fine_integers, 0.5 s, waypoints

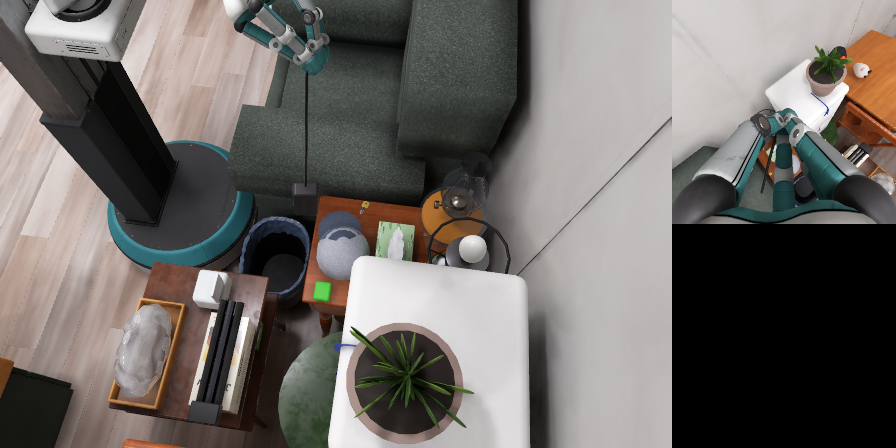R 691 -407 1572, 70 -45 -55, -65 -8 -76, 0, tips 0 -7 148, 8 -4 151, 6 6 151, -3 4 150, -9 -5 147. Camera 791 -878 2089, -6 41 -91, 99 14 0
69124,-40705,157173,-16731,19316,-13187,0,0,-669,14819,816,-368,15125,557,641,15105,-310,405,14974,-912,-502,14722

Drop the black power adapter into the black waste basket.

61673,-34257,151185,-18079,20511,-10352,5015,0,2300,12662,-3634,1134,11489,-2212,-3098,11559,2262,-3052,11519,2523,839,11643
